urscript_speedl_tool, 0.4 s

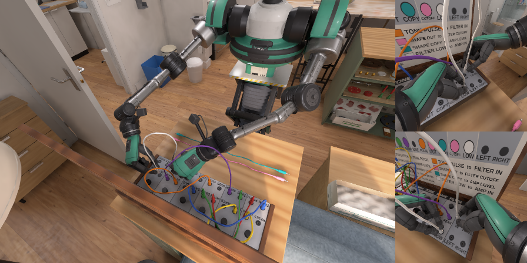R -194 536 327, 58 80 -17, -34 4 -94, 0, tips 13 37 124, 16 57 126, 7 44 66, -10 42 59, -21 41 53. L -129 546 347, -49 77 42, 66 0 75, 0, tips 17 -38 125, 17 -55 126, 6 -45 63, -10 -43 56, -22 -42 51. Base. Camera 635, -6 73 68, 100 8 0

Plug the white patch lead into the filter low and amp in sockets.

speedl(in_tool([0.043, -0.127, -0.038, -0.02, -0.13, 0.02]), a=5) # right
rq_move(255) # right
set_thumb([-0.002, 0.005, -0.003]) # right
set_index([0.002, -0.005, -0.002]) # right
set_middle([0.000, 0.000, 0.000]) # right
set_ring([0.000, 0.000, -0.003]) # right
set_little([0.000, 0.000, 0.000]) # right
speedl(in_tool([0.006, 0.020, -0.066, 0.00, 0.00, 0.00]), a=5) # left
rq_move(235) # left
set_thumb([-0.003, 0.045, 0.008]) # left
set_index([-0.008, -0.050, 0.007]) # left
set_middle([0.000, 0.002, 0.024]) # left
set_ring([0.000, 0.007, 0.020]) # left
set_little([-0.002, 0.002, 0.012]) # left
set_base([0.000, 0.000, 0.000])
